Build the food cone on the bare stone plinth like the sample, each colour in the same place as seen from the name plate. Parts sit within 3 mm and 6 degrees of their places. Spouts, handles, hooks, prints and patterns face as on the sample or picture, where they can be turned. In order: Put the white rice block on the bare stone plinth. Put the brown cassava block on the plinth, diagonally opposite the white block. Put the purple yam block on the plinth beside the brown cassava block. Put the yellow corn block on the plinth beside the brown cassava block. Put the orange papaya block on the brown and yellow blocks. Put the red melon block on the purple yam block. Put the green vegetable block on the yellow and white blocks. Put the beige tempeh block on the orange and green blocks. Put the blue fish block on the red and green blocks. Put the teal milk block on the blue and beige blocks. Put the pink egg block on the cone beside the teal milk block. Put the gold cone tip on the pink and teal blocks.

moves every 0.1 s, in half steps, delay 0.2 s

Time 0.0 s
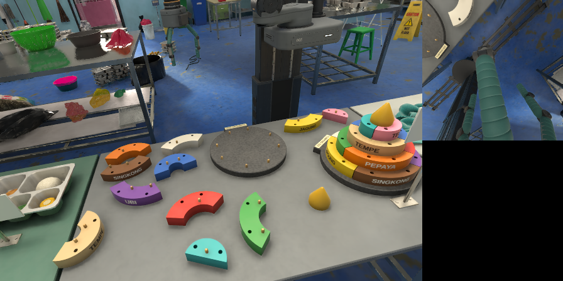C535 R460571511499600500402499482128e511469516

hold
R500504500
R500516500e500516500
R500532500e500534500
R500544500e500542500
R500552500e496544500
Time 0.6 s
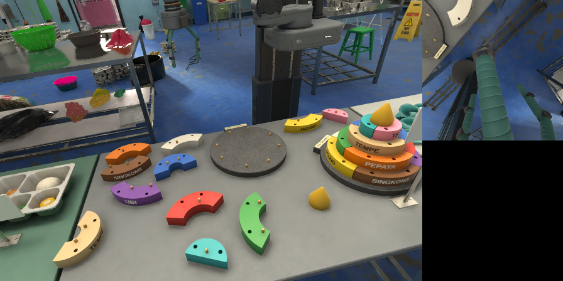C535 R460574511499600500402499482128e511470516

R500548500e497542499
R500540500e500540500
R500538500e502540499
R500540500e500540500
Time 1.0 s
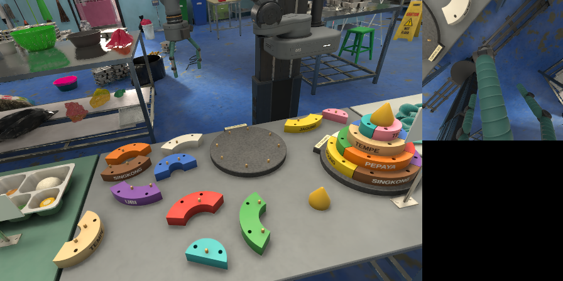C535 R460584511499600500402499482128e510480516

R500540500e500540500
R500538500e502540499
R500536500e503540501
R500526500e505534502
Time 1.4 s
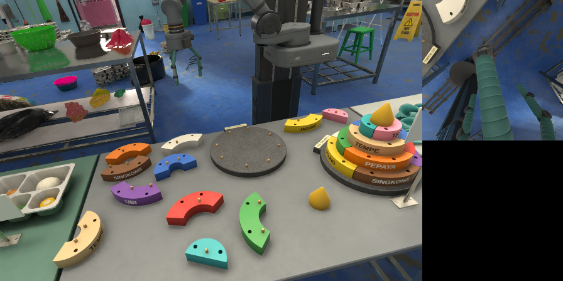C535 R460593511499600500402499482128e510489516

Re504518500
hold
hold
hold
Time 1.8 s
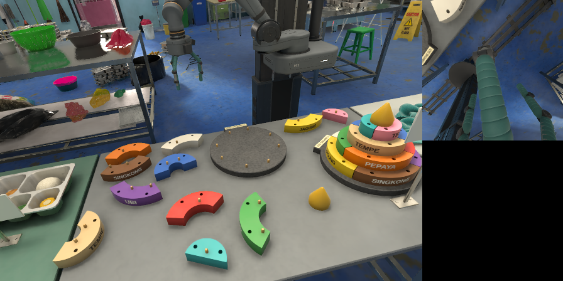C535 R460597511499600500402499482128e511496516

hold
R499506487500496500462
R498510475500490500500
R496518454500484500500
R493526436500476500500
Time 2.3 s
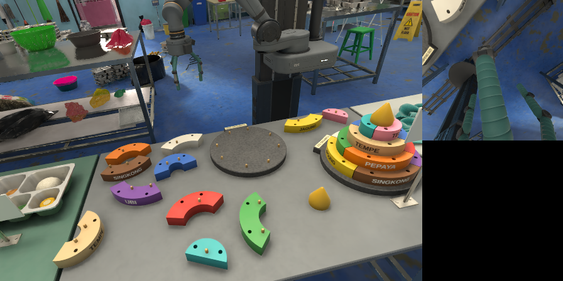C535 R460598510499600500402499481127e511496516

R492534417500470500500
R490538407500466500500
R489540405500464500500
R489538405498464501500
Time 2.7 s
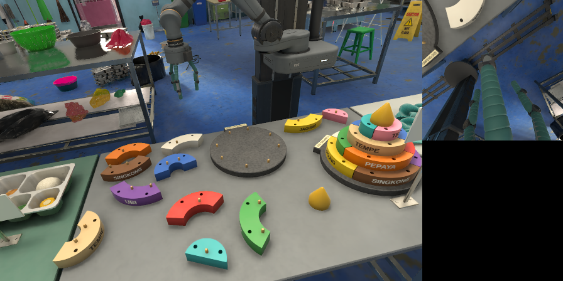C535 R458603496500600501407500464096e507500508

R489538405498464501500
R490540407498464501500
R490542407498466501500
R490542413498468501500
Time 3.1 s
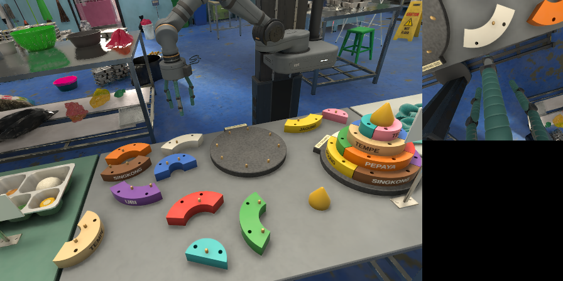C535 R456612475501600501420501440090e502510495

R491542430498474501500
R494540448496480502500
R494532470497488503500
R495520489499496503500
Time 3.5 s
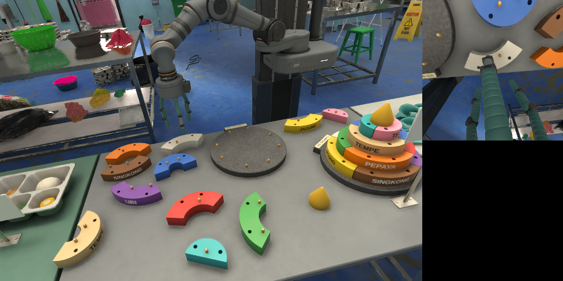C535 R454621457501600501436502423090e499523483

R499512498
hold
hold
hold
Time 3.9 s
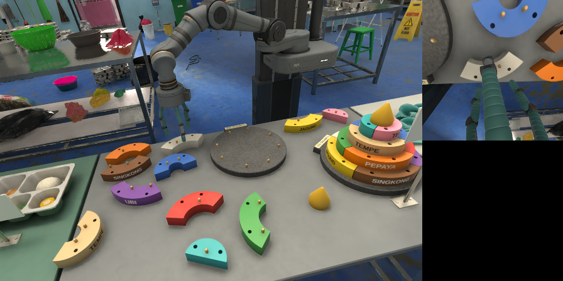C535 R453627453500600500441500419090e498528481

hold
R497518503500498500500
R496536506
R495544504
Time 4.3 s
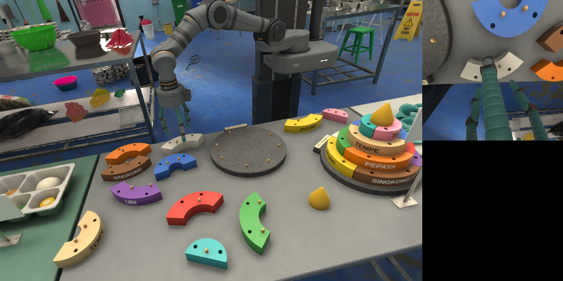C535 R453627453500600500441500419090e498528481

R496540502498500501460
R501528502498500501460
R501516502500500500460
R500508500500500500460
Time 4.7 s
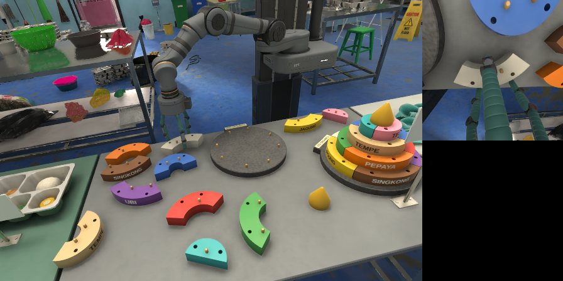C535 R453636453500600500442500419087e496533480

R499504498500500500460
R500502500500500500460
R500502500500500500490
R500502500500500500490
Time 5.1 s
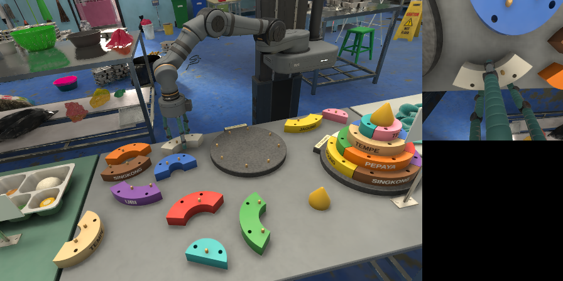C535 R453637453500600500442500419068e496534480

R500502500500500500490
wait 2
R500492500
R502480499500502500500
R509462501500508500500
R522450502500514500500
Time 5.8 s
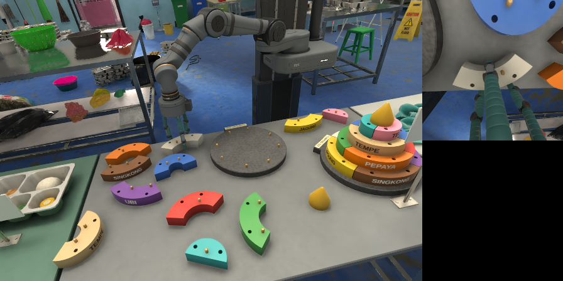C535 R453637453500600500442500419067e496534480

R544446501500522500500
R565450501502528499500
R583458502502530499500
R595464504501532497500
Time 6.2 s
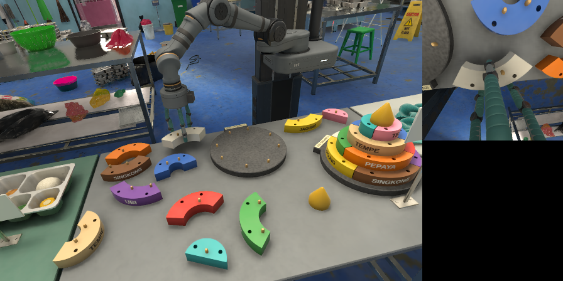C535 R458627454500600499433499426067e501523481

R599468504501534497500
R599470504501534497500
R600476506501532497500
R600484506501532497500
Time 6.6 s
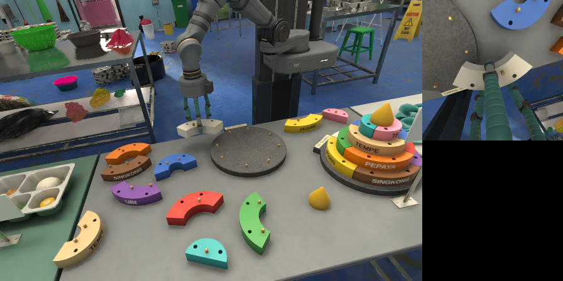C535 R478619454499600499417499444067e514507481

R601492504501532497500
R601500504501532497500
R602508505501532497500
R602510505502532499500
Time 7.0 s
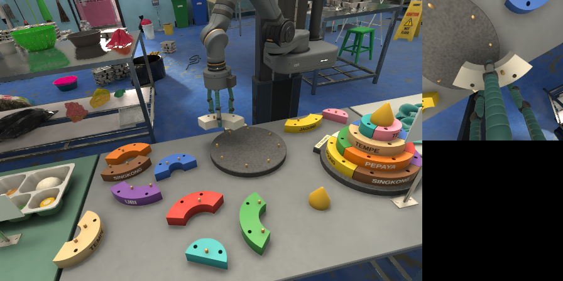C535 R500616455499600499406499466067e529497480

R597514505502532499500
R593518505501530497500
R573520504499524498500
R554524504500518500500
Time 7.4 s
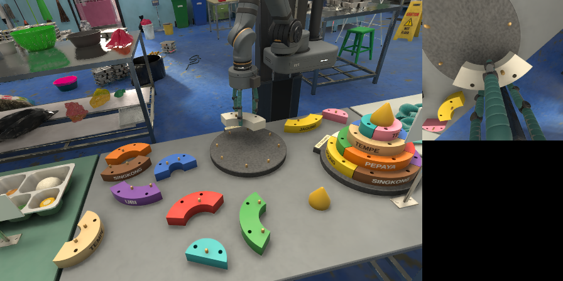C535 R522618456499600499400499490067e543493477

R529522503502510499500
R513518501499504498500
R504510500499502498500
hold
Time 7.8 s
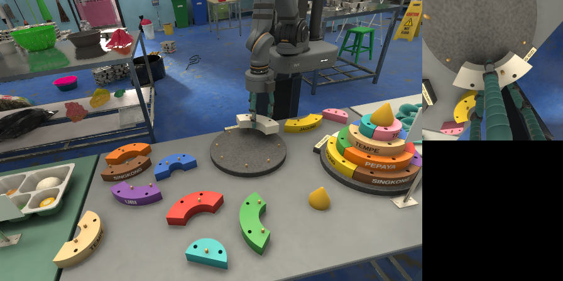C535 R534623457499600499400499505067e548494472

R499500498
hold
hold
hold
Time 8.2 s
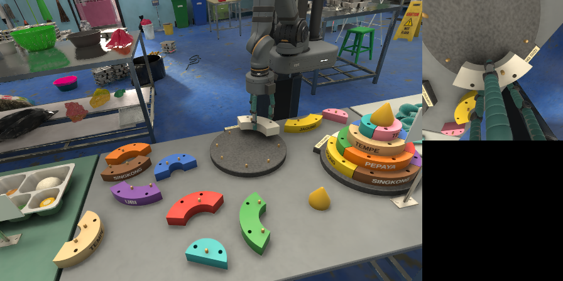C535 R535625457500600499400500506067e547495471

R501498502
hold
R500500500
R499508498
R501514497
R501514497499500503500
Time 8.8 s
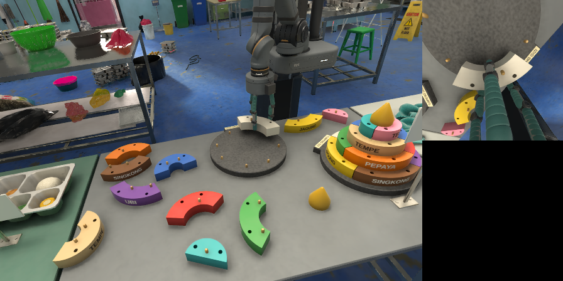C535 R535625457500600499400500506067e547496471

R500512500
R500512500
R500514500
R500512500
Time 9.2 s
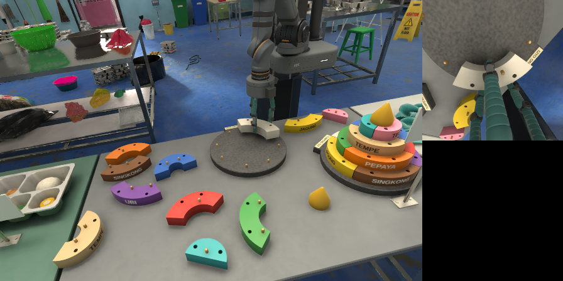C535 R535628456499600499400499506067e545498468

R500508500
hold
hold
hold
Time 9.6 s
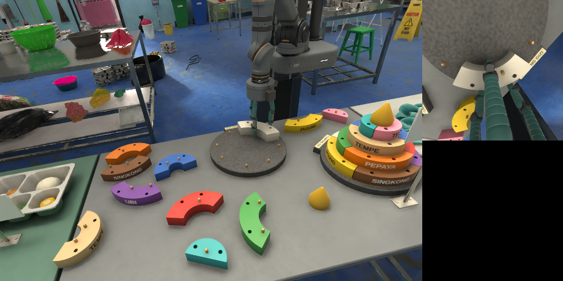C535 R535631456499600499400499506067e544500466

R500500500500500500515
hold
hold
hold
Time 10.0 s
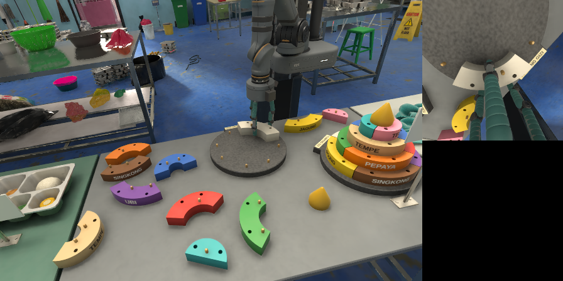C535 R535631456499600499400499506068e543500466

hold
hold
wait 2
R500492500
R500480500
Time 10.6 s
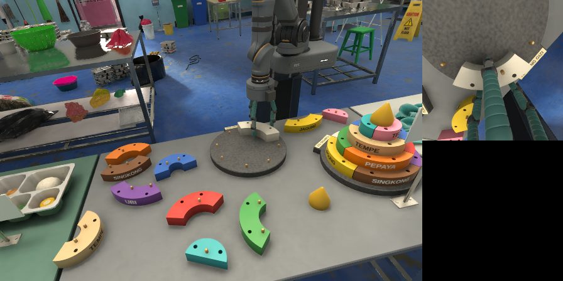C535 R535631456499600499400499506082e543500466

R504464498
R508452494500502500508
R521454483501502497500
R535462470501504497500
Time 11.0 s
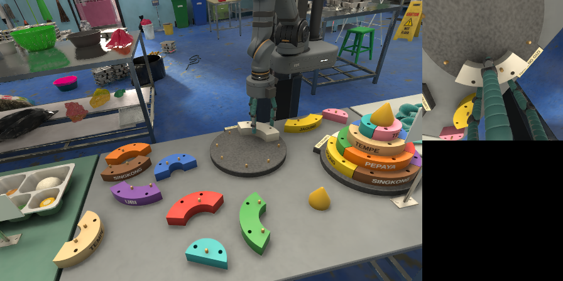C535 R535627456499600498400499506082e546497469

R551476455502504499500
R562490446502504499500
R563498448502504499500
R553500456
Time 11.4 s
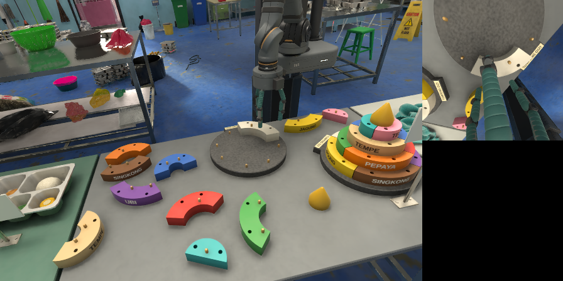C535 R542618450500600499400500508090e557492472

R539498469
R524498479
R511500491
hold
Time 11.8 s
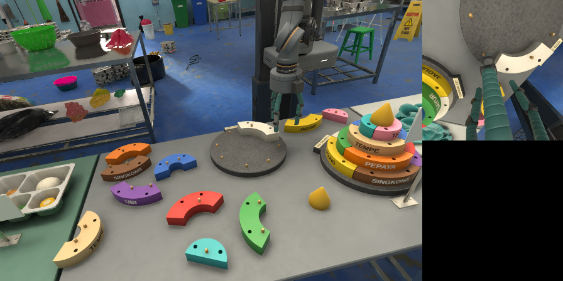C535 R554618440500600500401500510090e566493466

R498500501500502500500
R498500501
hold
hold
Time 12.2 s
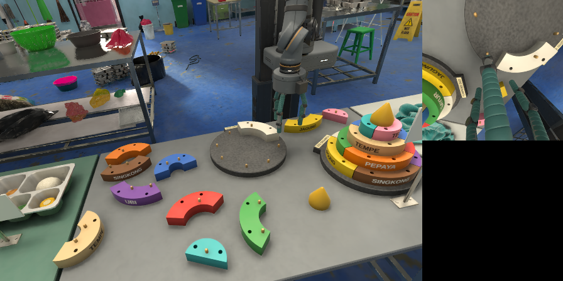C535 R555618439500600500401500511090e567493466

B500496500
B500490500
B500482500
B500475500
B500468500
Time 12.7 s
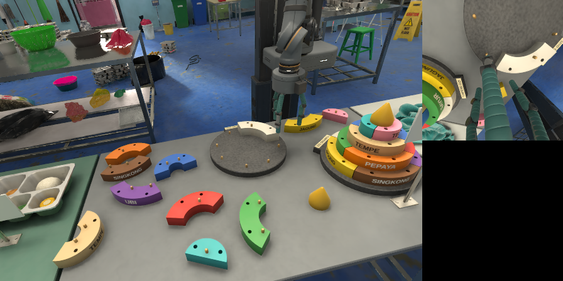C535 R554618439499600500401499511090e565493465

B500461500
B500455500
B500450500
B500445500
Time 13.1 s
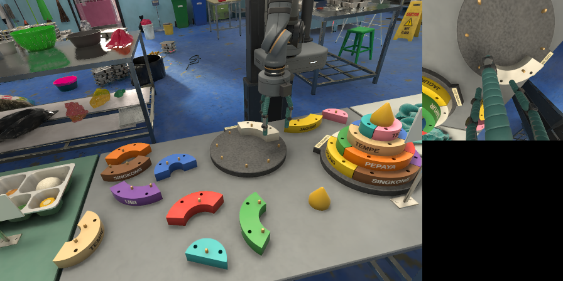C535 R540618436499600500401499511090e552493463

B500441499
B500438499
B500433500
B500432500
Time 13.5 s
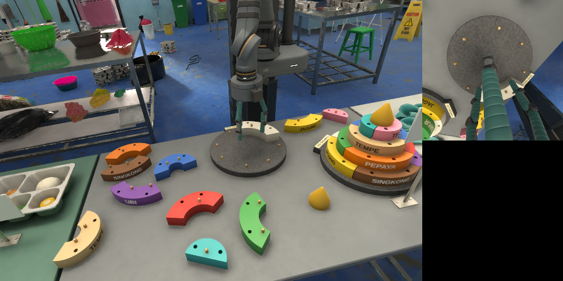C535 R517618432500600500401500511090e529493459

B500431500
B500430500
B500430500
B500430500
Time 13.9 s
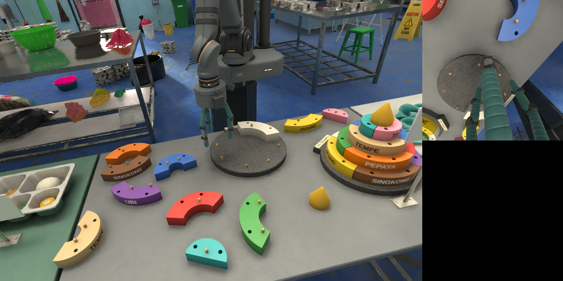C535 R487618427500600500401500511090e499493453

B500432500
B500435500
B500437499
B500440499
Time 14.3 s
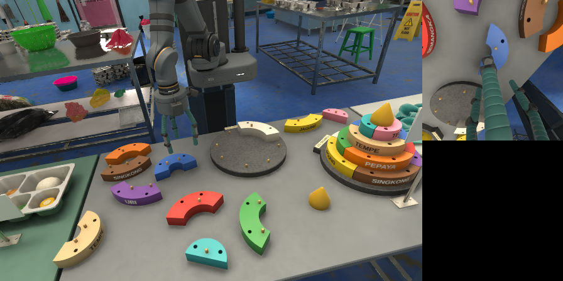C535 R456618421500600500401500511090e468493448

B501445500
B501450500
B499456500
B500462500
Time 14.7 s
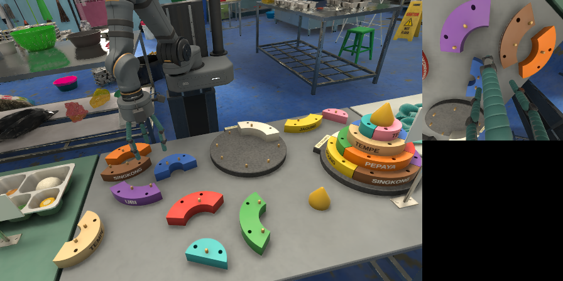C535 R430618416500600500401500511090e442493443

B501468500
B500475500
B500482500
B500489500
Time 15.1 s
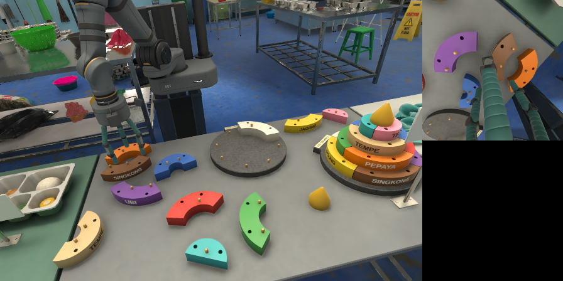C535 R413618413500600500401500511090e425493440

hold
hold
hold
hold
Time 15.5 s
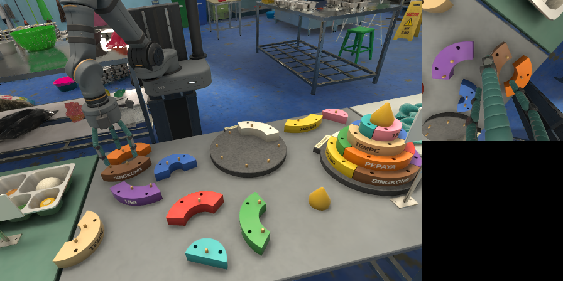C535 R407618412500600500401500511090e419493439

hold
R499524498
R500548496500498500500
R500560496
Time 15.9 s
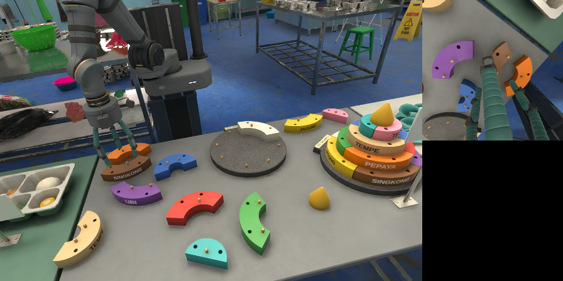C535 R408618412500600500401500511090e420493439

R499562498500498500500
R500556500
R500544500498500501460
R500528500498500501460
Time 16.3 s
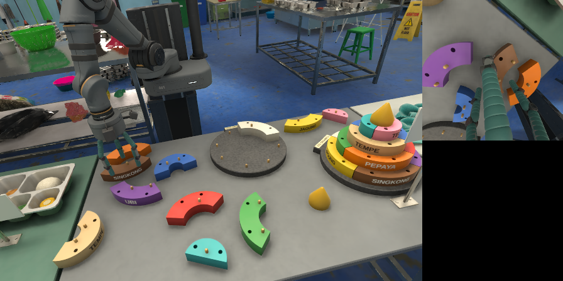C535 R408630411500600501400500510090e416501429

R500514500500500500460
R500508500500500500460
R500504500500500500460
R500502500500500500490
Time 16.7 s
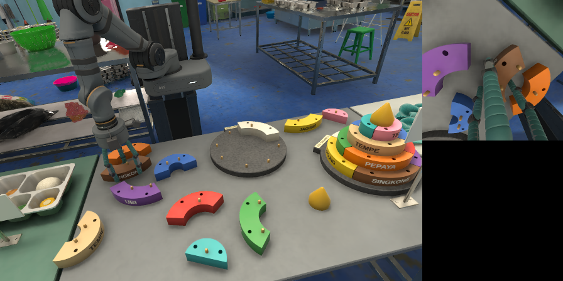C535 R408637411500600500400500510075e414507424

R500502500500500500490
R500502500500500500490
hold
hold
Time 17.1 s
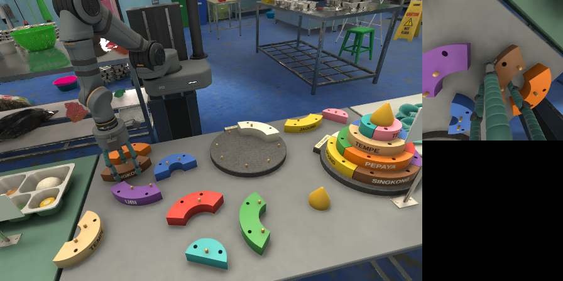C535 R408638411500600500400500510067e414507424

hold
R500490500
R500478500500502500500
R503456501500508500500
R509440501500514500500
R528438499500520500500
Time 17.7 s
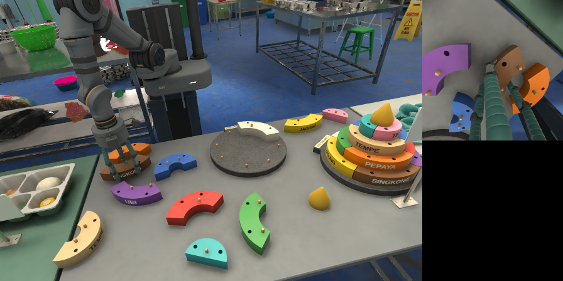C535 R408635411500600500401500510067e414505425

R549448499500524500500
R573466498500526500500
R592482497502528499500
R602492497502528499500
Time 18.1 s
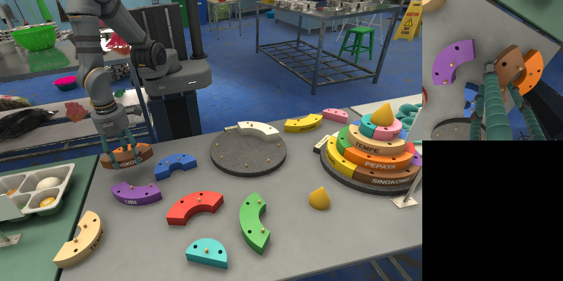C535 R414623411500600500403500525067e423496434

R610498498500528500500
R610498498499530498500
R610496498499530498500
R609496496501528497500
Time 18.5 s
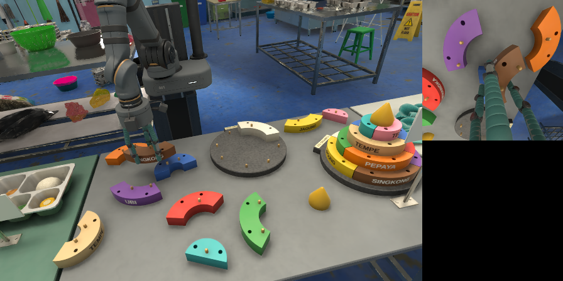C535 R436621411500600500411500545067e440494435

R609498496502528499500
R610498498500530500500
R610498498499528498500
R610498498499528498500
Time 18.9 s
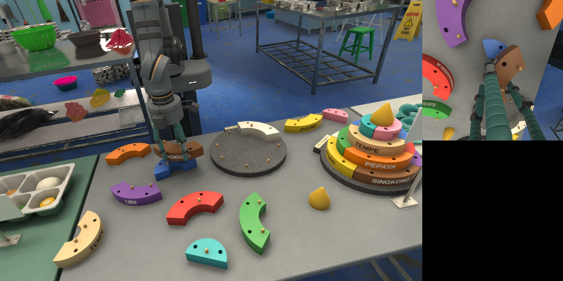C535 R460620410500600501423500564067e458494437

R609498496499530498500
R607500497499528498500
R601504499500526500500
R582512499500520500500
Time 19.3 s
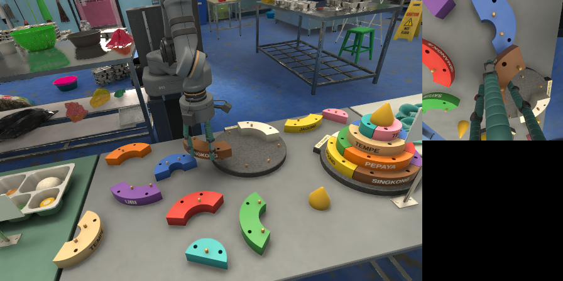C535 R484620409501600500439500579067e475497439

R558518498499516498500
R532518498499510498500
R514516498499504498500
hold
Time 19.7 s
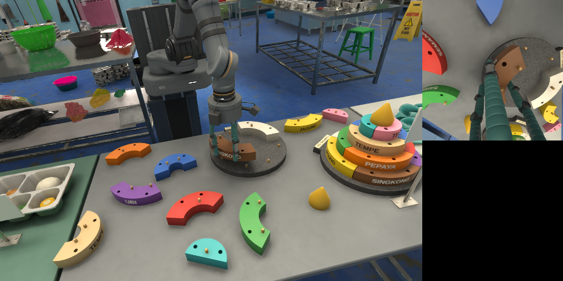C535 R502623409500600500453500588067e487501440

R498502501
R498500501
hold
hold
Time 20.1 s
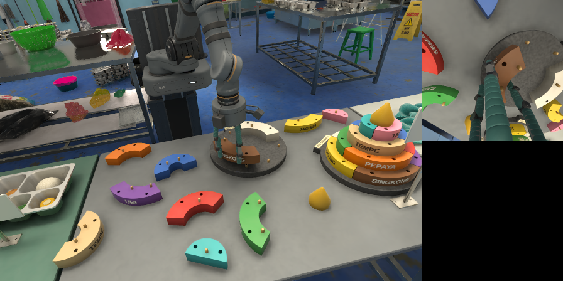C535 R504625409501600500455501589067e489503439

R501508502
R499516503
R499518503499500498500
R500514500
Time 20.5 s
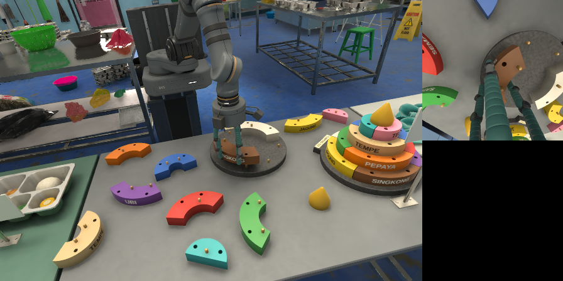C535 R504626409501600500454501589067e489503438

R500512500
R500512500
R500512500
R500508500
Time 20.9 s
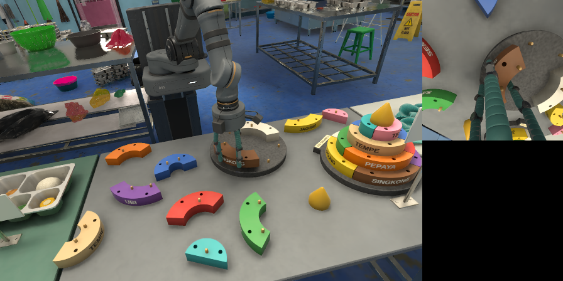C535 R504630409502600499454501589067e490505436

hold
R500502500
hold
hold
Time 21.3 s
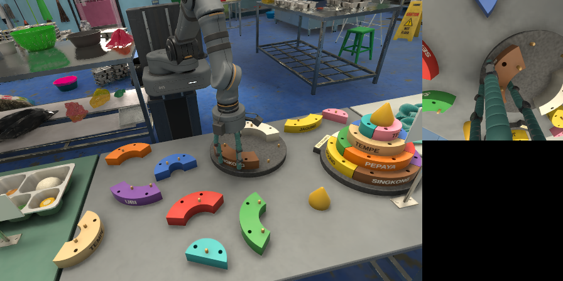C535 R504631409502600500455501589067e491507435

R500502500502500499515
hold
hold
hold
